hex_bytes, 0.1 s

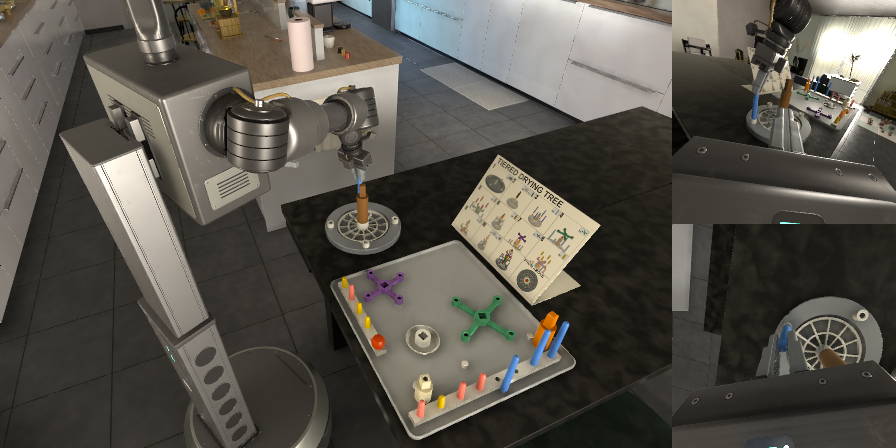R 42 806 1231, 17 97 20, 76 0 -65, 12. L -186 766 1268, 88 0 -47, -47 0 -88, 0. Base. Camera 1753, -3 64 77, 100 5 0

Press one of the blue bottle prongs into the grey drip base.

7F9801818800800800FF5800800800800800800FEE800800800
